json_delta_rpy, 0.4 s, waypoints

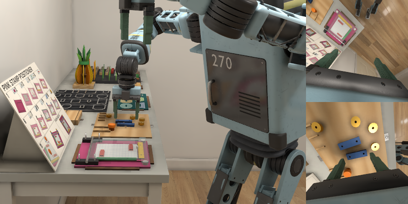R 223 -450 870, 0 0 -100, -82 58 0, 75. L 430 -43 1228, 0 0 -100, 0 100 0, 110. Base. Camera 979 879 1325, -54 -81 -25, -84 55 4

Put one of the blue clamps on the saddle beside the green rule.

{"right": {"position": {"x": 1.5, "y": -0.6, "z": -29.3}, "rotation": {"roll": 0.0, "pitch": 0.0, "yaw": 0.5}}, "left": {"position": {"x": 0.1, "y": -0.1, "z": -0.1}}, "base": {"forward": -0.1, "left": 0.0, "turn_left": 0.0}}
